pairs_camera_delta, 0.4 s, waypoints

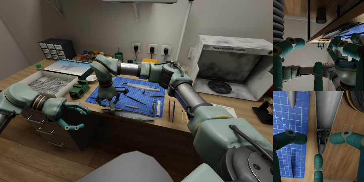R -136 85 618, 0 77 64, -60 51 -62, 46, tips 0 -31 134, 27 15 134, -27 15 134. L -226 111 506, 84 39 37, -30 -22 93, 58, tips 0 37 146, 32 -19 147, -32 -19 147. Camera 494, 0 -77 -64

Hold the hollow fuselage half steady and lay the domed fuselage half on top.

R: position x=+50 y=-79 z=+70 rotation rx=+0.0 ry=-5.4 rz=-4.6 grip=+8 thumb thumb_x=+0 thumb_y=-3 thumb_z=+1 index index_x=+4 index_y=+2 index_z=+2 middle middle_x=-4 middle_y=+2 middle_z=+2 | L: position x=+10 y=-8 z=+21 rotation rx=-0.1 ry=-0.8 rz=-1.0 grip=-11 thumb thumb_x=+0 thumb_y=-6 thumb_z=+0 index index_x=-5 index_y=+4 index_z=+0 middle middle_x=+5 middle_y=+4 middle_z=+0
